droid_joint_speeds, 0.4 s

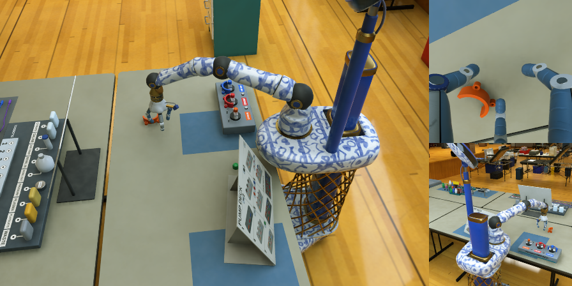R joints 27 72 16 45 -16 65 -54, 655 -228 854, 0 1 -100, 79 62 1, 73, tips 0 -44 147, 39 22 147, -39 22 147. Torso joints 579. Base. Camera 533 1178 2166, -7 -68 -73, -99 12 -1

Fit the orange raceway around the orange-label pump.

[0.00, 0.00, 0.00, 0.00, 0.00, 0.00, 0.00, 0.49, 0.000, 0.000, 0.000, 0.000, 0.000, 0.000, 0.000, 0.000, 0.000, 0.000, 0.035, -0.058, 0.005]
